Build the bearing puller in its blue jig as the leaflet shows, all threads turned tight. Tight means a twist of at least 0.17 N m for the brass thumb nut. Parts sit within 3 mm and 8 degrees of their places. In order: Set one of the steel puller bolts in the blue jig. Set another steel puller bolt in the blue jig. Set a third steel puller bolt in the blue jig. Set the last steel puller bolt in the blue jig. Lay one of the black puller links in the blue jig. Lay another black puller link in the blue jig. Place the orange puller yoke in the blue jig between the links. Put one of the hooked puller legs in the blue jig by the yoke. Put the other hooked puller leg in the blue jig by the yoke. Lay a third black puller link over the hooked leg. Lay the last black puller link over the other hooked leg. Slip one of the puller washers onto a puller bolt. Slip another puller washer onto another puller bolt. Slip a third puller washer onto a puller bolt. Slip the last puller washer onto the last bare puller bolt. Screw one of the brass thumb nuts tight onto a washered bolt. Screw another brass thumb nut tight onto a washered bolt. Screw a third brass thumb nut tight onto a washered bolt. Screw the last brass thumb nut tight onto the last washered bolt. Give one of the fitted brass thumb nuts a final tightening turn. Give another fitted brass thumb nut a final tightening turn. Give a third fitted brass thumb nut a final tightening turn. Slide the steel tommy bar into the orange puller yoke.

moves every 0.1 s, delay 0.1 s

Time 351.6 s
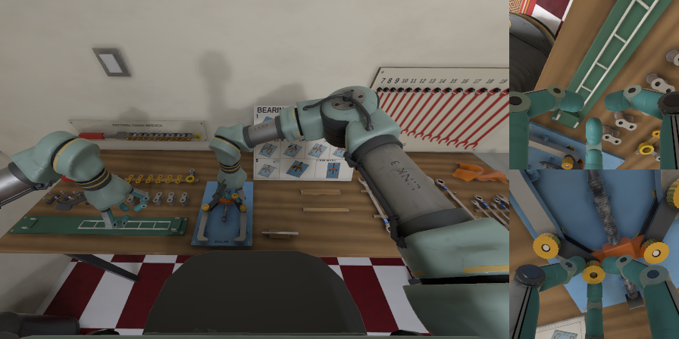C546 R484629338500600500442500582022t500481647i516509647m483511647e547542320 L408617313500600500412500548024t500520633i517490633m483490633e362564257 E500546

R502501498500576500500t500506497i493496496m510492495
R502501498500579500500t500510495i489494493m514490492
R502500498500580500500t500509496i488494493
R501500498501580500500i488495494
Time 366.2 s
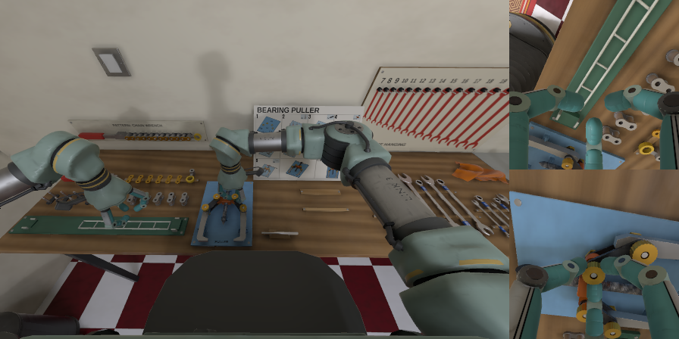C546 R484629338500600500457500410019t500483647i515508646m484510647e552559321 L408617313500600500412500548024t500520633i517490633m483490633e362564257 E500546

hold
R500500498
hold
hold
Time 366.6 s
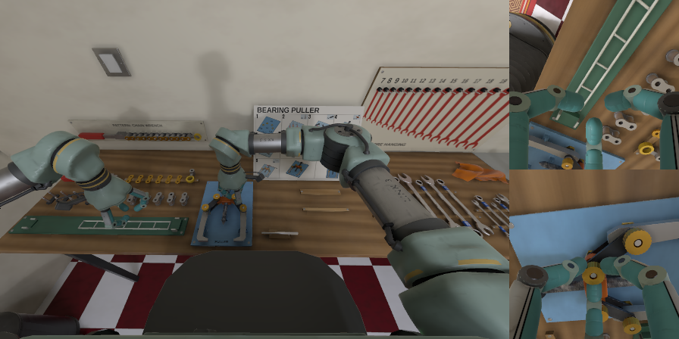C546 R484629338500600500441500419019t500483647i514508646m484509647e552560321 L408617313500600500412500548024t500520633i517490633m483490633e362564257 E500546

Rt500509496i490497496m510492495
R500500498501494501500t500503499i497499499m503497499
R500500498501474501500t500499500i501500500m499500500
R500500498500452500500t500498500i502501500m498501500
R500500498500435500500t500497500i503502500m497502500
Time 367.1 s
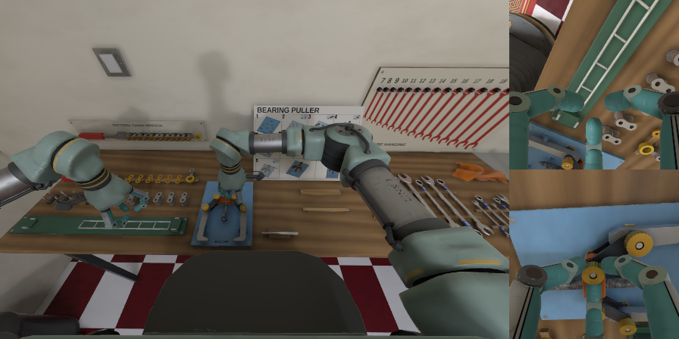C546 R484629338500600500451500413022t500481647i515509646m483509647e553560321 L408617313500600500412500548024t500520633i517490633m483490633e362564257 E500546

R500500498500427500500t500496500i504502500m497503500
R500500498500424500500t500496499i504502500
R501500498500423500500i503502500m499501499
R501500499500423500500t500499499
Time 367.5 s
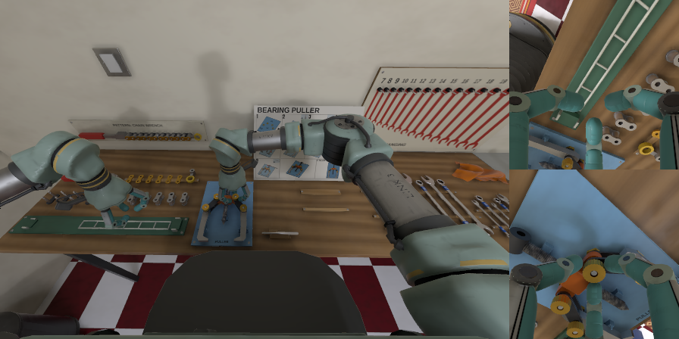C546 R484629338500600500526500403030t500477647i519511646m480512647e552555321 L408617313500600500412500548024t500520633i517490633m483490633e363564257 E500546

R501500499500423500500
R501500499500423500500
R502500498500423500500e495496499
R501500498500423501500
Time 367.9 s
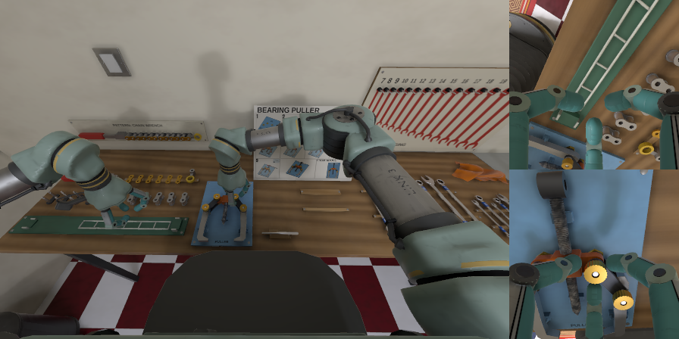C546 R483629338500600500589500454031t500476646i521512646m480512646e550550321 L408617313500600500412500548024t500520633i517490633m483490633e363564257 E500546

R501500497500423500500
R501499498500423500500
R501499498500423500500
R501500498500423500500
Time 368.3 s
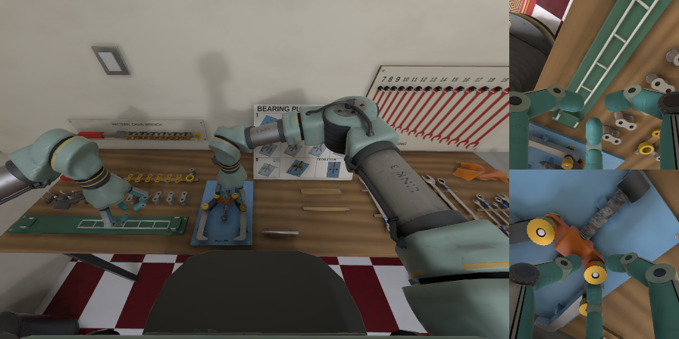C546 R484628338500600500594500534031t500476646i521512647m480512646e549546321 L408616313500600500412500548024t500520633i517490633m483490633e362564257 E500546

R501500499500423500500
R502501498500423500500
R502501498500423500500
R502500498500423500500
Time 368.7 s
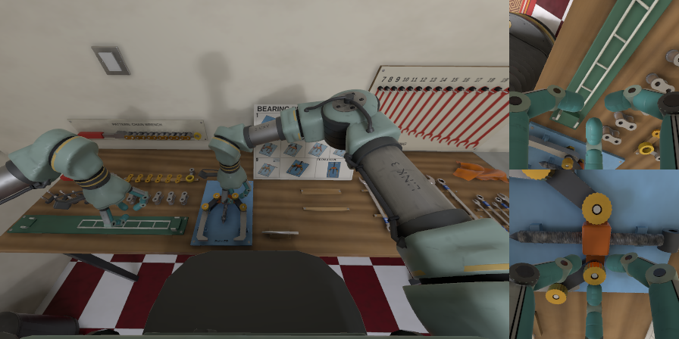C546 R484628338500600500538500592031t500476646i521512647m480512646e548543320 L408616313500600500412500548024t500520633i517490633m483490633e363564257 E500546

R501500498500423500500
R501500498500423500500
R501500498500427500500
R501500498500446500500
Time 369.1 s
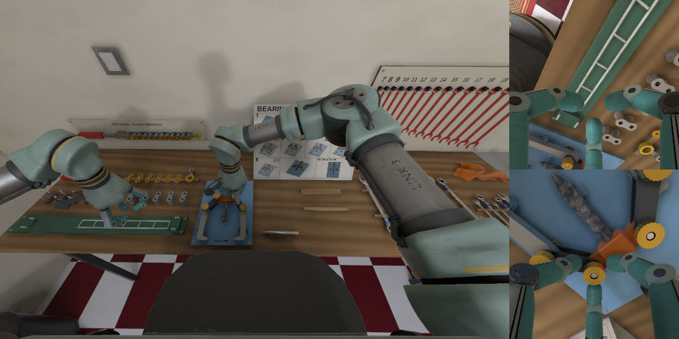C546 R484628338500600500458500591031t500476646i521512647m480512646e547541320 L408616313500600500412500548024t500520633i517490633m483490633e363564257 E500546

R501500498500468500500
hold
hold
hold
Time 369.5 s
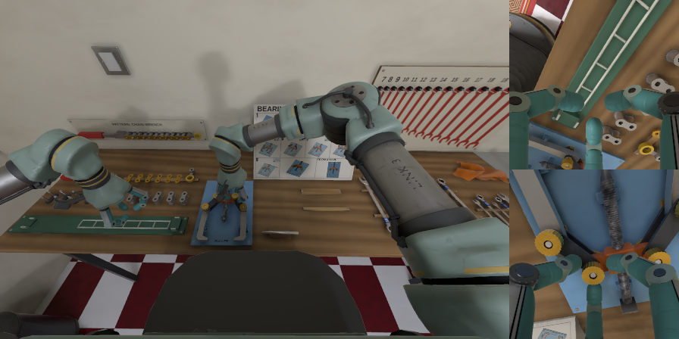C546 R484628338500600500428500569031t500476646i521512647m480512646e547540320 L408616313500600500412500548024t500520633i517490633m483490633e363564257 E500546

hold
R501500498500502500500t500504500i497498500m503498500
R501500498500503500500i496498500m504498500
R501500498500505500500t500504500i496498500m504498500
R501501498500509500500t500504500i496498500m504497500
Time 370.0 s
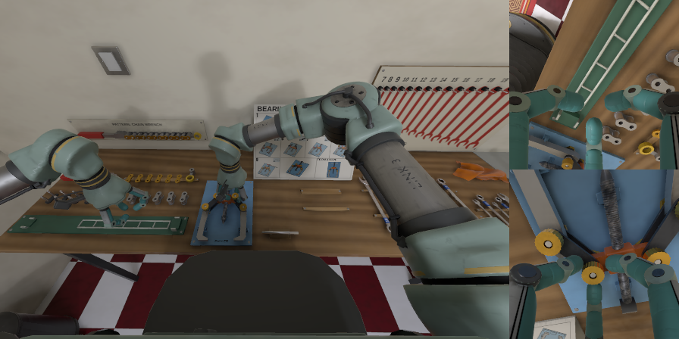C546 R484628338500600500428500570027t500479646i519511647m482511646e547540320 L408616313500600500412500548024t500520633i517490633m483490633e363564257 E500546

R501501498500527500500t500504500i496498500m500499500
R501501498500547500500t500499500i496497500
R501500498500563500500i495497500
R502500498500571500500t500504498i496498498m506496497
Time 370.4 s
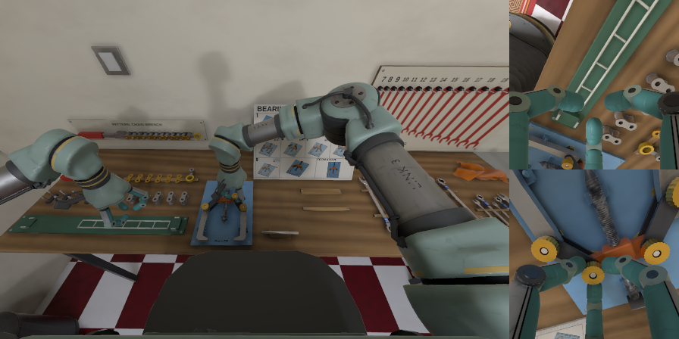C546 R483628338500600500446500584022t500481647i515509647m482511647e547540320 L408616313500600500412500548024t500520633i517490633m483490633e362564257 E500546

R502500498500574500500t500509497i492496495m511493495
R502500498500575500500t500512496i488495493m515491493
R502500498500575500500t500508497i489496494m512491494
R502500498500575500500t500505498i491497496m509492496
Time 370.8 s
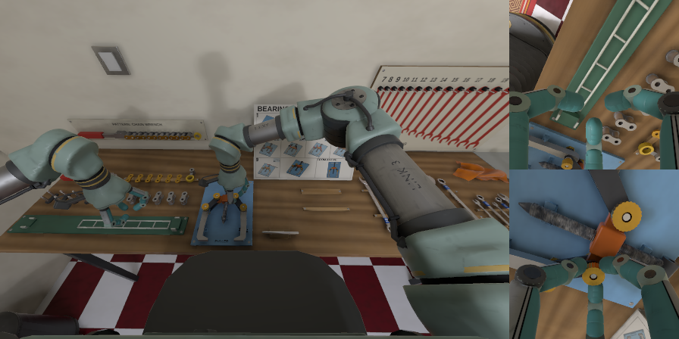C546 R484628338500600500520500598019t500483646i515507646m484512647e548542320 L408616313500600500412500548024t500520633i517490633m483490633e363564257 E500546

R502500498500575500500t500506498i489497495m510490495
R501500497500575500500t500507497i488496494m511489494
R501500497500575500500t500508496i486496493m512489493
R501500497500575500500
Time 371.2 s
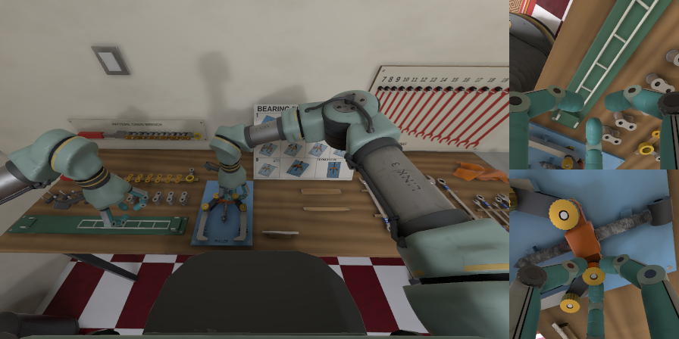C546 R484628338500600500584500554019t500483646i515506646m484512647e549544320 L408616313500600500412500548024t500520633i517490633m483490633e363564257 E500546

R501500497500575500500e500517501
R501500496500575500500
R500500496500575500500
R500499496500575500500
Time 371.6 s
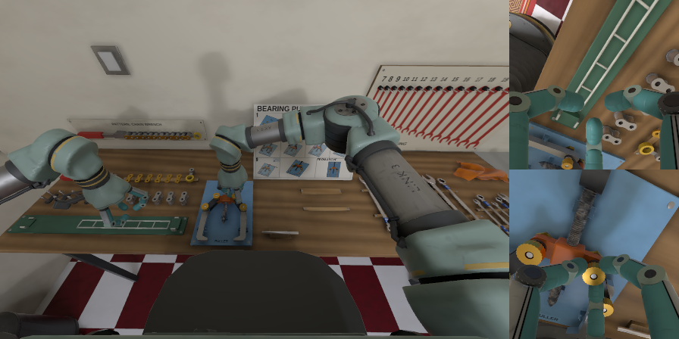C546 R484628338500600500597500476019t500483646i515506646m485512647e550546320 L408615313500600500412500548024t500520633i517490633m483490633e362564257 E500546

R500500496500575500500i487498494m511488493
R500500496500571500500
R499500497500553500500
hold
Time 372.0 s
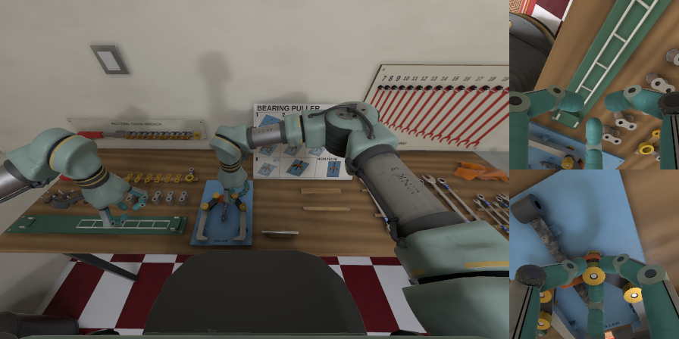C546 R484628338500600500551500414019t500483646i515506646m485512647e551549321 L408615313500600500412500548024t500520633i517490633m483490633e362563257 E500546

hold
Rt500509496i486500494m510488494
hold
hold
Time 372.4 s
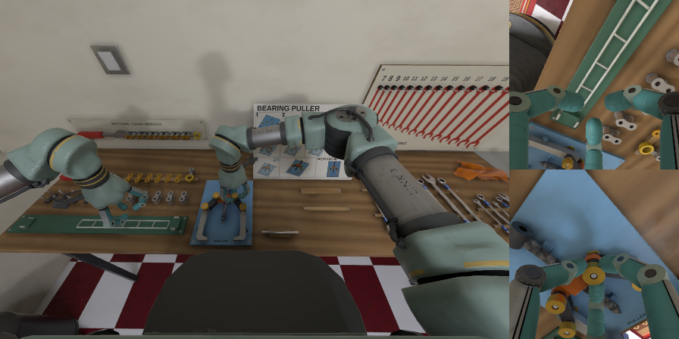C546 R484628338500600500526500403019t500483646i516506646m485512646e551550321 L408615313500600500412500548024t500520633i517490633m483490633e362563257 E500546

R499499498500511500500e497511500
R499499498500521500500
R499500498500531500500t501509496i485500494m509487493
R499499498500532501500
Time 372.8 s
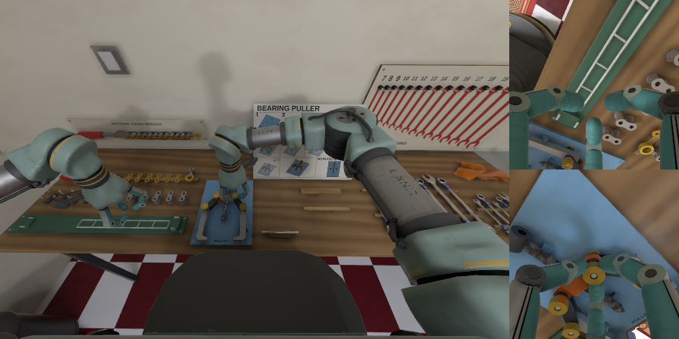C546 R484628338500600500517500402019t500483646i516506646m486512647e551551321 L408615313500600500412500548024t500520633i517490633m483490633e362563257 E500546

R499500498500525501500
Rt501509496i484501494
hold
hold
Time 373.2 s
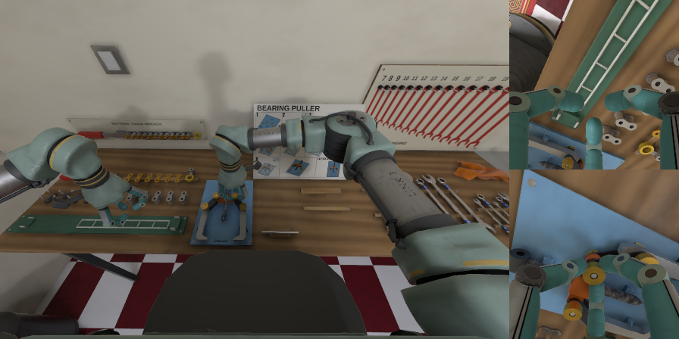C546 R484628338500600500489500401019t500483646i516506646m486512646e551553321 L408615313500600500412500548024t500520633i517490633m483490633e362563257 E500546

hold
Rt501509496i484502494m508486494
Rt501507497i490498496m507489495
R499499498501499500500t500502499i496501499m502496499
R499499498501494500500t500499500i501500500m499500500
R500499498501476500500t500498500i501502500m498501500
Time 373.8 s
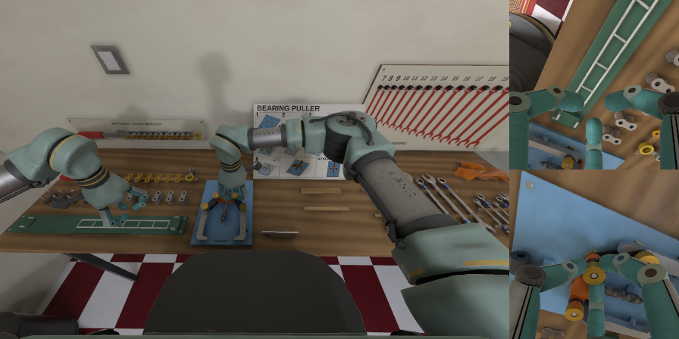C546 R484628338500600500487500401020t500482646i517505646m486512646e551553321 L408615313500600500412500548024t500520633i517490633m483490633e362563257 E500546

R500500498500459500500t500497500i502503500m497502500
R500500498500456500500t500496500i502503500m496502500
R501500499500465500500t500496500i502503500
R501500499500479500500t500498500
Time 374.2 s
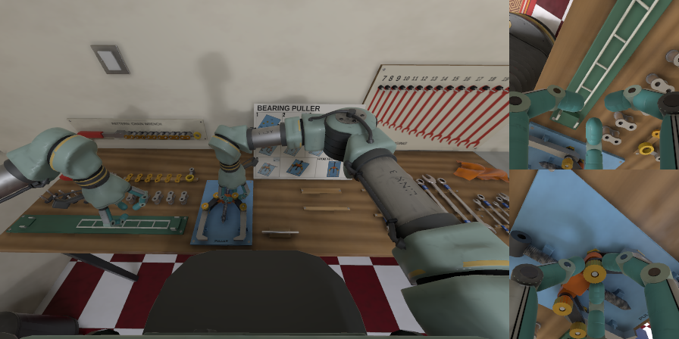C546 R484627338500600500519500402027t500479646i520508647m483514647e551551321 L408615313500600500412500548024t500520633i517490633m483490633e362563257 E500546

Rt500499500i502502500m499500500
Rt500499500i501502500m499499500
Ri500502500m498498500
Ri500502500
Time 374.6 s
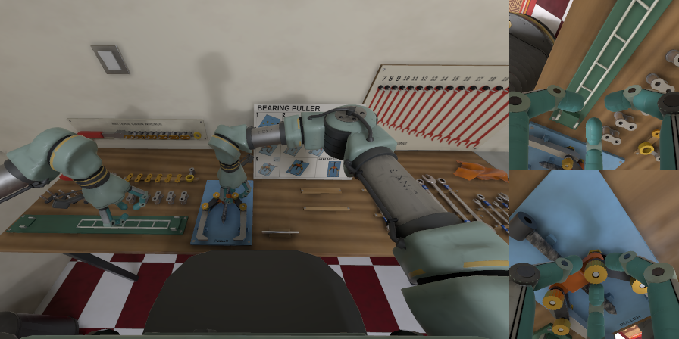C546 R484627338500600500536500407031t500477646i522510647m481514647e551550321 L408615313500600500412500548024t500520633i517490633m483490633e362563257 E500546

hold
Rt500503501i495498500m504497500
Rt500504501
Rt500504500
Rt500506500i495497500m505497500
